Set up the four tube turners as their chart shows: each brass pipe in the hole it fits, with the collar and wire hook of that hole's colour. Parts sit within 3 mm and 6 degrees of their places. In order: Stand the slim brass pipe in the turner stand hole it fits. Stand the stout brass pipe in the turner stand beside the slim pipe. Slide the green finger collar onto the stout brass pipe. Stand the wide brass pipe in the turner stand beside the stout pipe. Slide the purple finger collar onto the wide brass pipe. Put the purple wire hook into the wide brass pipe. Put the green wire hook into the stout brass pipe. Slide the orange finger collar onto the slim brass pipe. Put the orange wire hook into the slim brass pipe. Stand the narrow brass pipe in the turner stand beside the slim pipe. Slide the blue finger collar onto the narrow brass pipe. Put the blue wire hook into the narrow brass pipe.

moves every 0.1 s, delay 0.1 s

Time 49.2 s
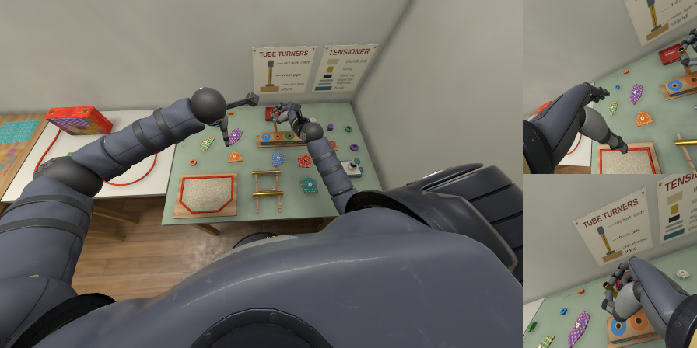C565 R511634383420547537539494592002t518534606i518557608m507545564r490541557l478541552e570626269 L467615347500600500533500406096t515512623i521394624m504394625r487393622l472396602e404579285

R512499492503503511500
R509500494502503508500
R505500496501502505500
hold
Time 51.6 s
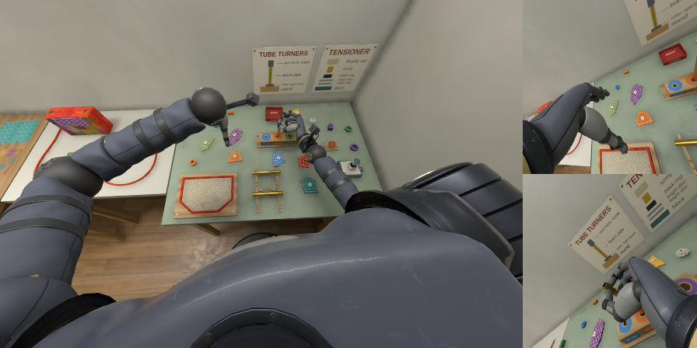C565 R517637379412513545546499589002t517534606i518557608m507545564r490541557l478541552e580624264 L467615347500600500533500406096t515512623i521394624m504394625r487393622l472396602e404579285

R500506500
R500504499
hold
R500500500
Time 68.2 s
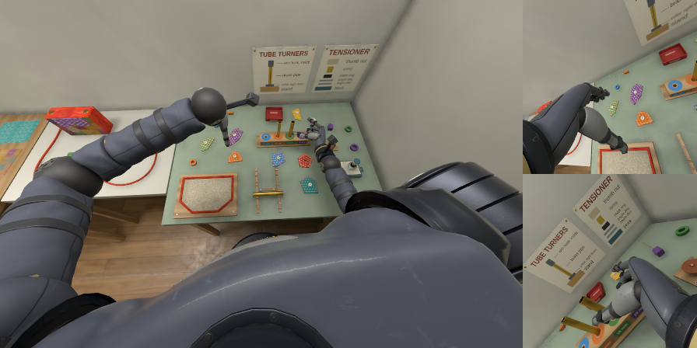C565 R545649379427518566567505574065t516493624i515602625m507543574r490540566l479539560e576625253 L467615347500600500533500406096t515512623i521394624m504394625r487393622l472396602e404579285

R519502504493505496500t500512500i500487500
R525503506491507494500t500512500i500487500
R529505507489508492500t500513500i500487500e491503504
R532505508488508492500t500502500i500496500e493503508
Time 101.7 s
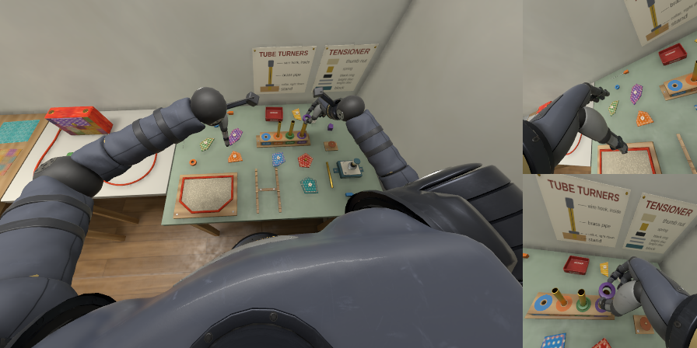C565 R547635379458590513526498597020t516522624i515570626m507544567r490541560l479541555e599610280 L467615347500600500533500406096t515512623i521394624m504394625r487393622l472396602e404579285

R500504500500500499500
R500507499
R500511499
R500516500
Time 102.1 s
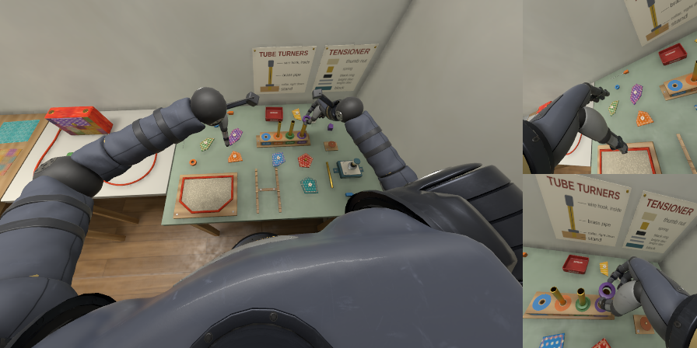C565 R547637379459590513526498597020t516522624i515570626m507544567r490541560l479541555e599610279 L467615347500600500533500406096t515512623i521394624m504394625r487393622l472396602e404579285

R500523500
R500529500
R500532500
R500533499
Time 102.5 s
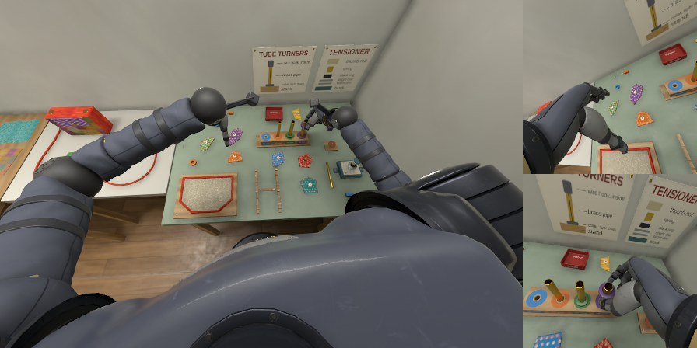C565 R547646379459590513526498597020t516522624i515570626m507544567r490541560l479541555e597612277 L467615347500600500533500406096t515512623i521394624m504394625r487393622l472396602e404579285

R500529499
R500524500t500503500i501496499
R500515500t500501500i500499500
R500508500t500499500i500501500
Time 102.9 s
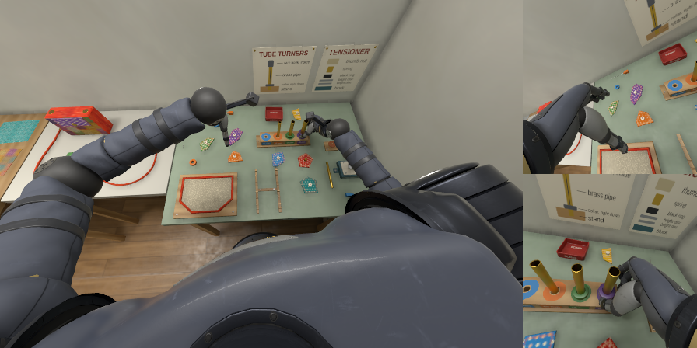C565 R547659379459590513526498597020t516522624i515570626m507544567r490541560l479541555e594615275 L467615347500600500533500406096t515512623i521394624m504394625r487393622l472396602e404579285

R500503500t500498500i500503500
Rt500497500i500504500
Rt500495500i500504500
Rt500492500i500506500m500500503r500500502l500500502
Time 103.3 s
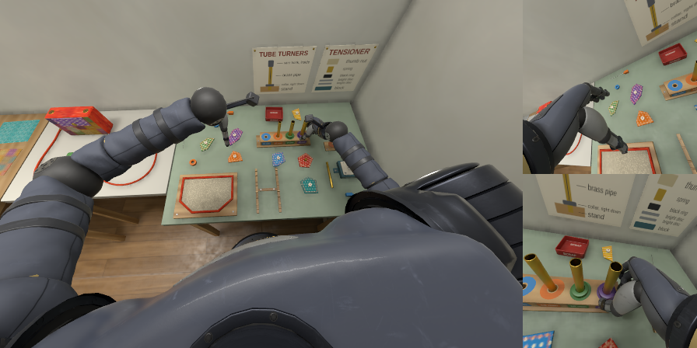C565 R547661379459590513526498597023t516521624i515573626m507544567r490541560l479541555e593616275 L467615347500600500533500406096t515512623i521394624m504394625r487393622l472396602e404579285

Rt499493500m500500505r500499504l500498503
Rt499498500m500500505r500499505
R501498499m500500504r500499503l501499503 L498500499500500499500
R503496499t500502500i500499500r500500502 L496500496501501498500
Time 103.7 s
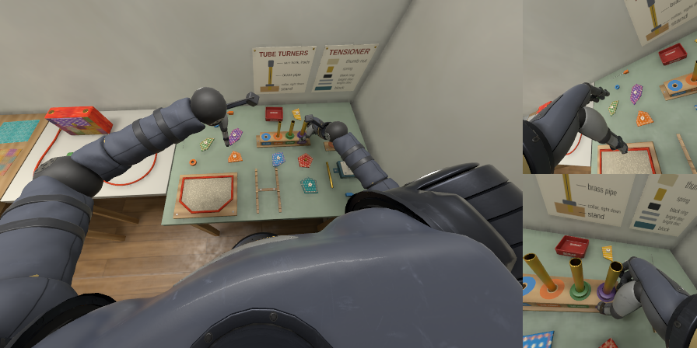C565 R547661379459590513526498597033t515513624i515579626m507544572r491540564l478539557e593616275 L467615347500600500533500406096t515512623i521394624m504394625r487393622l472396602e404579285

R506492498i500499500 L491502493501503495500
R509488497l500500501 L485503489501504492500
R513485497500501500500t500505500i500494500e514491497 L479504485502505489500
R516485497500504500500e512493496 L474505480503507486500
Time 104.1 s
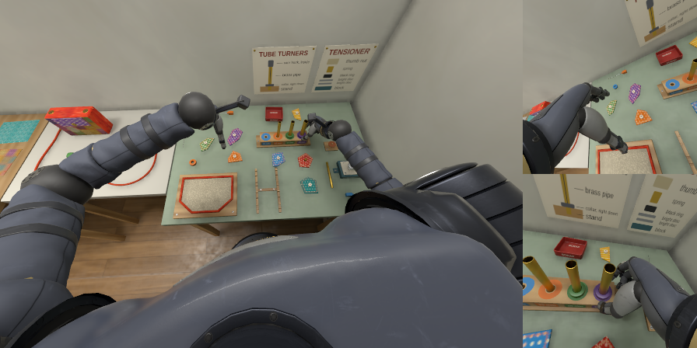C565 R550658378459590513526498597031t515515624i515578626m507544574r491540566l479539559e595614274 L463616345507600501530499405096t515512623i521394624m504394625r487393622l472396602e398581280

R516487498500507500500t500505500i500494500e505498494 L471506478503508484500
R516491501500511500500t500504500i500495500e497503494 L469507476503508483500
R515496503500514500500t500504500 L469507476503508483500
R513501505500516500500t500501500 L470507477503508483500
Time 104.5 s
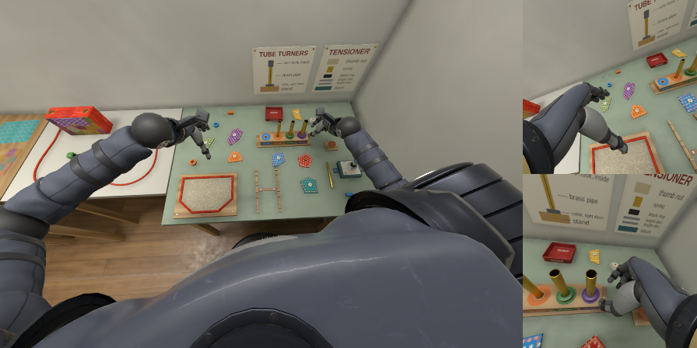C565 R557653378461590517536498593022t515520624i515571626m507544574r491540566l479539560e598613272 L452619336529596503518498402096t515512623i521394624m504394625r487393622l472396602e380584259

R512503507500517500500t500504499i500494499m500500499l500500499 L473506480503508484500
R512504508500518500500t500502500i500500499m499500500l501500500 L477505484502506487500
R513505508500518500500i500501500l501500500 L482504488502504490500
R513506508500518500500m500500501l500500501 L488502492501503493500
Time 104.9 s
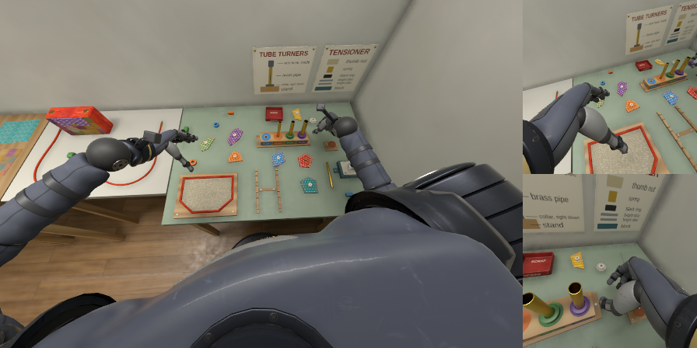C565 R563654381466590526558498581016t515524624i515567625m506544573r491540566l479539559e590618271 L441621327550587502507499400096t515512623i521394624m504394625r487393622l472396602e370579237

R512506507500519500500 L493501495501502496500
R512505508500519500500 L497501498500501498500
R511505508500518500500
R512504508500518500500
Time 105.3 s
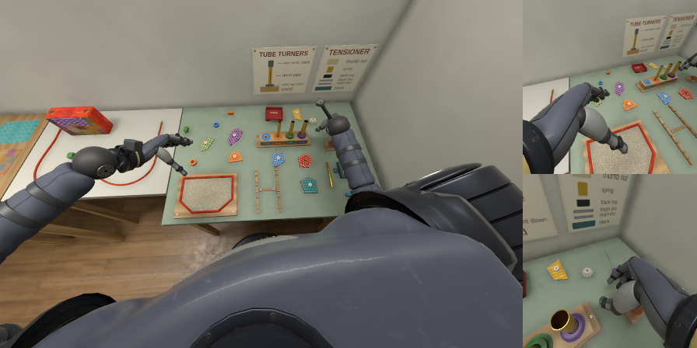C565 R569656385474590535578499562018t515524624i515570626m506543574r491540566l479539560e579623274 L438621324556583502504500400096t515512623i521394624m504394625r487393622l472396602e368577231

R512504508500518500500l500500499e482503513 L501500500
R512505508500518500500e483501515
R512505508500518500500e482500516
R512504508500519500500e482499517
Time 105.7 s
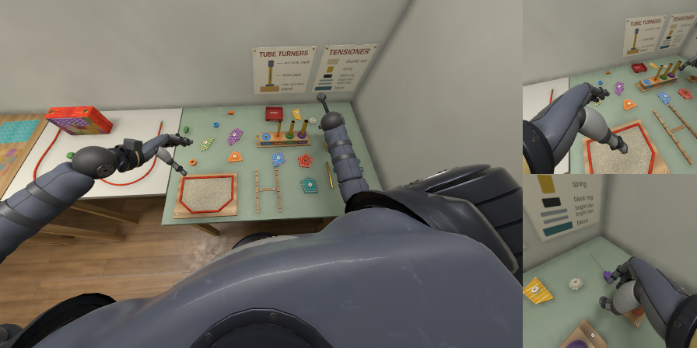C565 R574658389484590541592499539018t515524624i515570626m506543574r491540566l479539560e571624279 L438621324556583502504500400096t515512623i521394624m504394625r487393622l472396602e368577231

R512504508500519500500
R511505508500518500500
R511505508500518500500
R512504508500517500500
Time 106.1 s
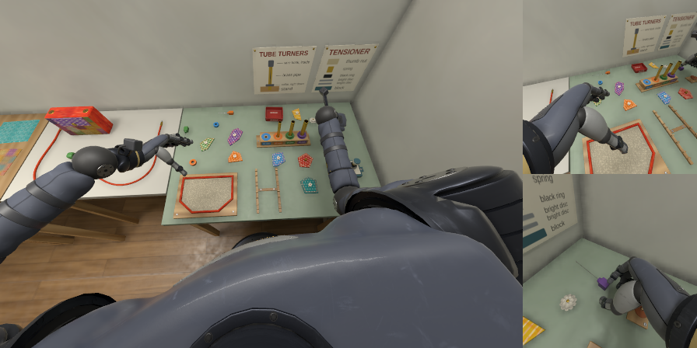C565 R580660392495590544599499513017t515524624i515570626m506543574r491540566l479539559e564623287 L438621324556583502504500400096t515512623i521394624m504394625r487393622l472396602e368577231

R510504507500516500500
R508503506500513500500
R506502504499510500500
R505501503500507500500
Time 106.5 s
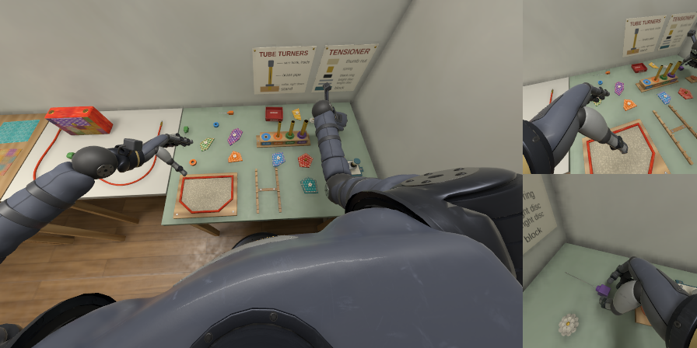C565 R585662395505590544599500489017t515524624i515570626m506543574r491540566l479539559e558620296 L438621324556583502504500400096t515512623i521394624m504394625r487393622l472396602e368577231

R503501501500504500500
hold
hold
R500505500
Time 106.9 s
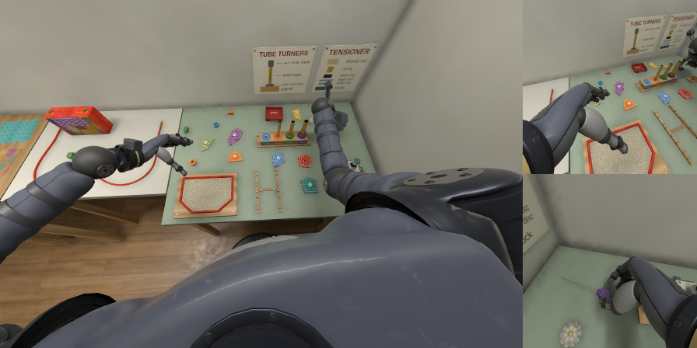C565 R586662396508590543598500482017t515524624i515570626m506543574r491540566l479539559e557618299 L438621324556583502504500400096t515512623i521394624m504394625r487393622l472396602e368577231

R501510500
R501515501
R501517501
R500514500
